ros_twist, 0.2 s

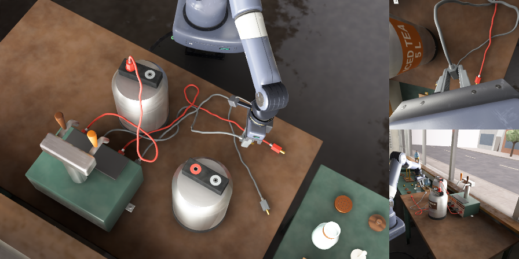R 587 190 168, 15 -17 -97, -99 -2 -15, 22. Camera 1224 89 1590, -41 -3 -91, -15 99 3

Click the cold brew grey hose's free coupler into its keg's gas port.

twist: {linear: {x: -0.055, y: -0.249, z: 0.124}, angular: {x: -0.93, y: -0.04, z: 0.19}}
gripper: {position: 0.000}
